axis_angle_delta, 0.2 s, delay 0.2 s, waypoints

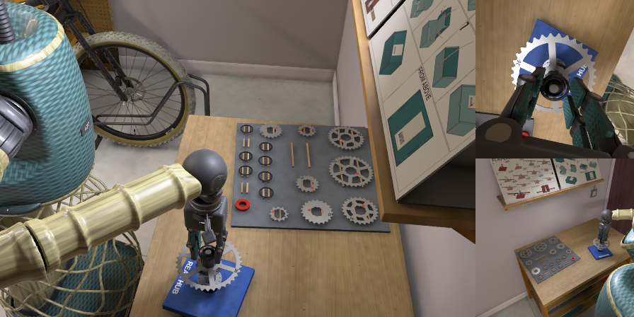R 610 -341 166, 0 0 -100, -100 2 0, 39. Camera 766 -996 1044, -10 73 -67, 99 15 1

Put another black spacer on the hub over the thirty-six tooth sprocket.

position: 0.1 0.1 -0.2; rotation: 0.02 -0.62 0.79 0.7; gripper: 2.9
